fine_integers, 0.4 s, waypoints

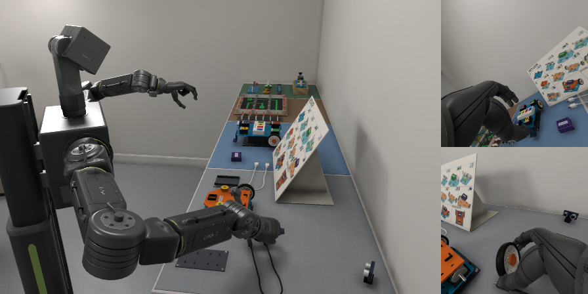R 480 -323 56, 13 68 -72, 95 -29 -10, 57, tips 13 6 105, 20 76 106, 5 75 105, -8 34 48, -18 34 44. L 469 299 262, 56 -4 -83, -83 6 -56, 44, tips 13 -11 104, 20 -67 105, 5 -68 105, -8 -34 55, -18 -33 50. Base. Camera 87 -1062 645, 33 87 -38, 93 -36 -1
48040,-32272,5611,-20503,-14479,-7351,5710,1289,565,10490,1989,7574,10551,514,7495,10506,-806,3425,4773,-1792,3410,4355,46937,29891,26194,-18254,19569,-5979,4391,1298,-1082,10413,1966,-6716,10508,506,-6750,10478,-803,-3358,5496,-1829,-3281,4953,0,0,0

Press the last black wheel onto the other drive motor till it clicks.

44756,-29632,5604,-19762,-10496,-8380,4216,1423,3610,9965,1877,6289,10517,513,5686,10190,-828,3356,4890,-1765,3417,4365,46923,29902,26197,-18257,19566,-5979,4434,1308,-1052,10415,2002,-6749,10509,504,-6765,10466,-808,-3358,5420,-1818,-3282,4961,-5,-12,-3
